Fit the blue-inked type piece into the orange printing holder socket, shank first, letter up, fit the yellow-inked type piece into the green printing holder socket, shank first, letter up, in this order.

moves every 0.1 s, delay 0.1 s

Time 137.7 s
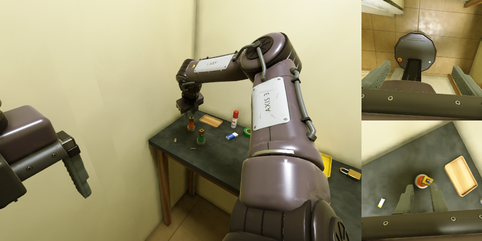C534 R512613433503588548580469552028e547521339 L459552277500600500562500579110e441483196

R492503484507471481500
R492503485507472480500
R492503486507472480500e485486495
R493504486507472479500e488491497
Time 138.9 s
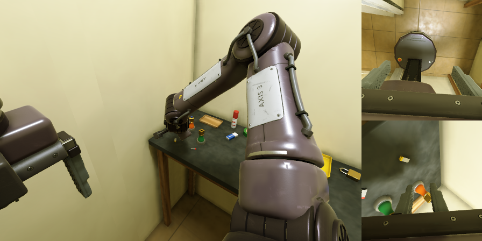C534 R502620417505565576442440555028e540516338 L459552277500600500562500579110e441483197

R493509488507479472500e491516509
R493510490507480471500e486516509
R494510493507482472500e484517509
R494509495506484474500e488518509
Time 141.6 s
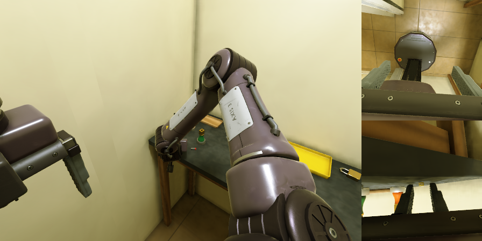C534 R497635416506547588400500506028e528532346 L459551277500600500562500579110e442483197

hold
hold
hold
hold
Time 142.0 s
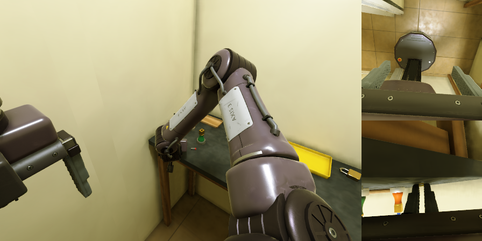C534 R496635416505547588400500506008e528532346 L459551277500600500561500579110e442483197

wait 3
R500496499
R501493499500501501500
R501488499499502506500
R502485499497505512500
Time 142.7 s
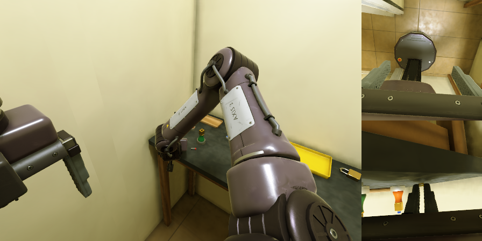C534 R497632416505548588400496508007e531530345 L459552277500600500562500579110e442483197

R505483498495508520500
R507482498494511526500e543493493
R509482498492513529500e547498491
R510483498491515529500
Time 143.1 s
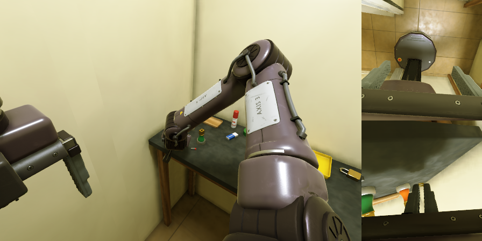C534 R499626416500555583408467522007e544527343 L459552277500600500562500579110e441483197

R512484498490516529500
R513485497490516528500e538506486
R513486497489517527500e527499486
R514486497489518526500e521495486
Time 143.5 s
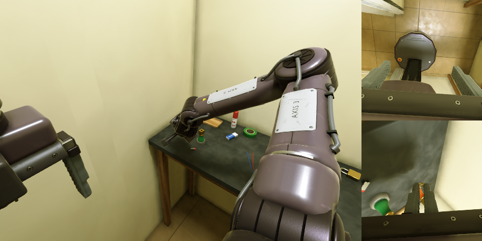C534 R504620415492566575438438548007e564530337 L459552277500600500561500579110e441483197

R515487497488519526500e518493486
R516488497487519525500e516493486
R517489498487520524500e513493487
R517490498486521523500
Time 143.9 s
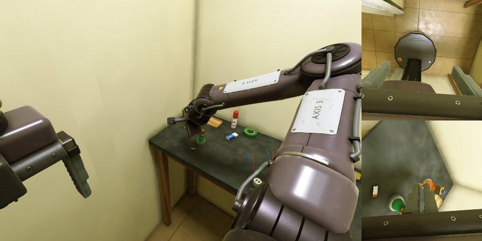C534 R510616414485574565483433572007e572526330 L459552277500600500562500579110e441483197

R518491497485521522500
R518492497485522522500
R518493497485523521500
R518494497484523519500
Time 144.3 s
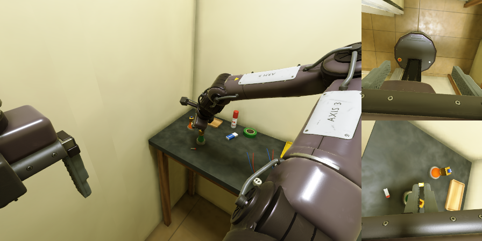C534 R519612414477582553535457583007e579524323 L459552277500600500562500579110e441483197

R517497497483523518500
R516500497483523517500
R513504497485520514500
R510506497488516511500
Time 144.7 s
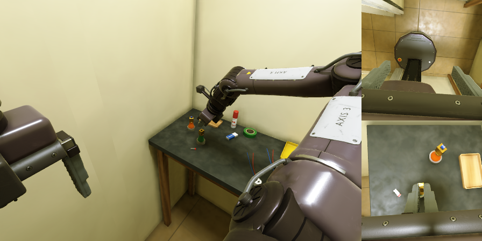C534 R526612413471587540569490572007e582528322 L459552277500600500561500579110e441483197

R506507498492510507500
R503506498496505503500
R501503498
R500501499
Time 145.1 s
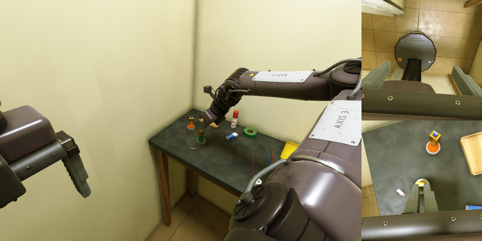C534 R527615412469588536576500565007e582530323 L459552277500600500561500579110e441483197

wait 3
R500499498
hold
R500500498
hold
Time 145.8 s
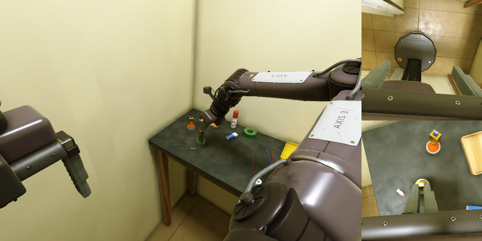C534 R527616412469588537576500565007e582530323 L459552277500600500561500579110e441483197

R500501498
R500502499
R500503499
R500503499
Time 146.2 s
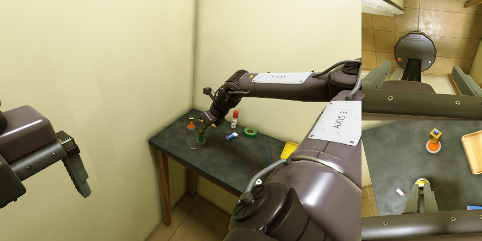C534 R527617412469588537576500565007e582530323 L459552277500600500562500579110e441483197

R500504498500500499500
R500505498
R500504499
R500503499
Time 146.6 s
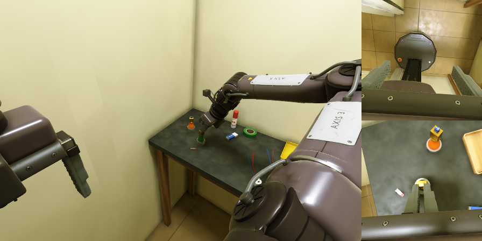C534 R527619412470588536576499565007e582531324 L459552277500600500562500579110e441483197

hold
hold
R501499498500500500521
hold
hold
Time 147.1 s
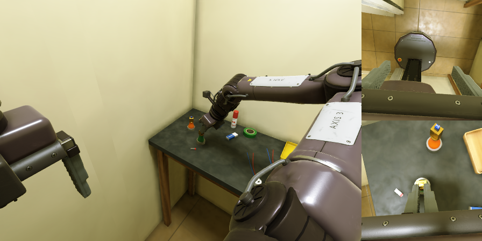C534 R527620412470588536576499565007e582531324 L459552277500600500561500579110e441483197

hold
hold
R500499499
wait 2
R501496498
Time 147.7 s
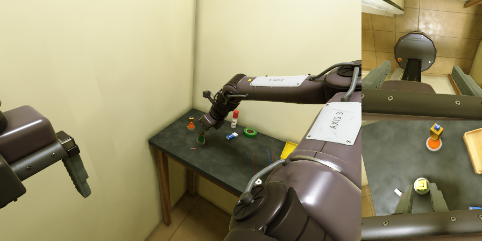C534 R527620412470588536576499565028e582531324 L459552277500600500562500579110e441483197

R501492497
R502484494
R504477490
R505469486
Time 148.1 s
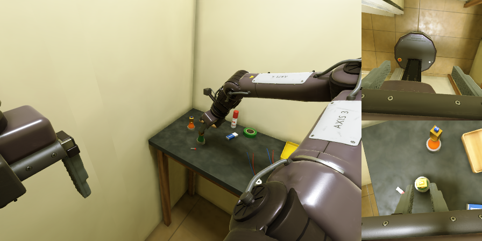C534 R528614410470588536576499565028e583528321 L459552277500600500561500579110e441483196

R505464483
R505464482e505480480
R505467483
R504475487
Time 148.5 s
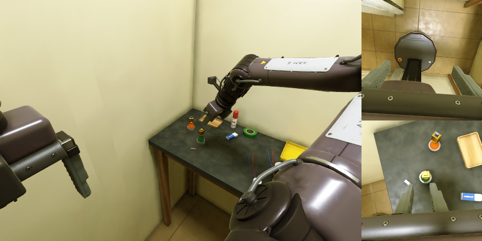C534 R530599403470588537576499565028e585520312 L459552277500600500561500579110e441483197

R502484491
R501493495
R500497498
hold
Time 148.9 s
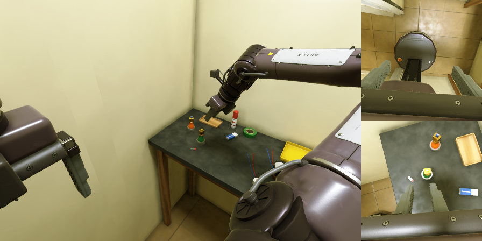C534 R531595401470588536576499565028e586518309 L459552277500600500561500579110e441483197

hold
hold
hold
hold
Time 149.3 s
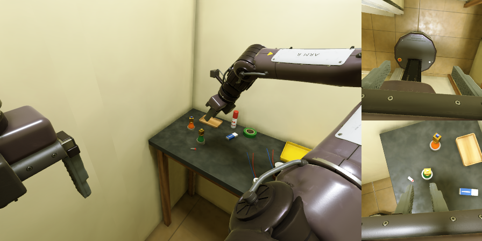C534 R531595401470588536576499565028e586518309 L459552277500600500562500579110e441483197

hold
hold
hold
hold
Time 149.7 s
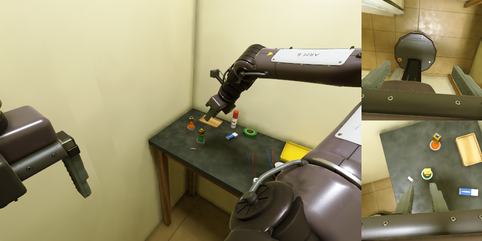C534 R531595401470588536576499565028e586518309 L459552277500600500562500579110e441483197

done
